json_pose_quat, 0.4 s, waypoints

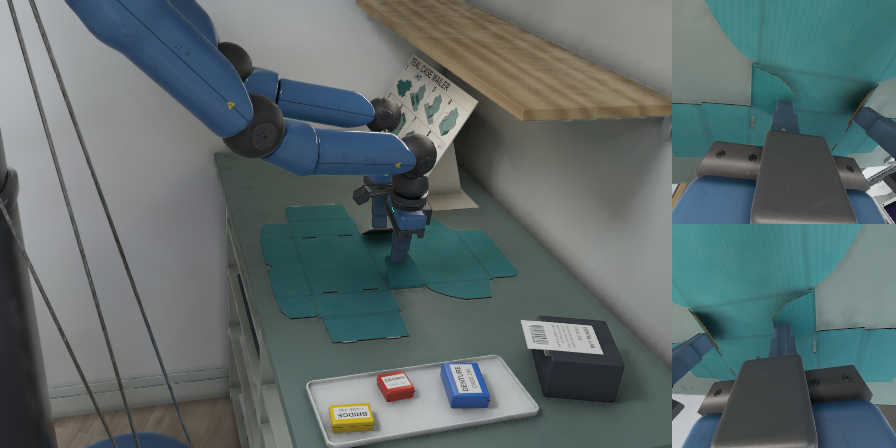R 615 -48 52, 1 16 -99, -4 -99 -16, 0. L 619 90 53, 0 -16 -99, -3 -99 16, 0. Base. Camera 160 -1195 735, 24 86 -45, 97 -25 5
{"right": {"position": [0.615, -0.048, 0.052], "rotation": [0.082, -0.996, 0.021, -0.004], "gripper": 0.000}, "left": {"position": [0.619, 0.090, 0.053], "rotation": [0.082, 0.996, -0.015, -0.001], "gripper": 0.000}, "base": [0.000, 0.000, 0.000]}

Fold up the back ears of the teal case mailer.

{"right": {"position": [0.616, -0.036, 0.021], "rotation": [0.116, -0.993, 0.022, -0.029]}, "left": {"position": [0.618, 0.079, 0.021], "rotation": [0.114, 0.993, -0.013, 0.025]}}
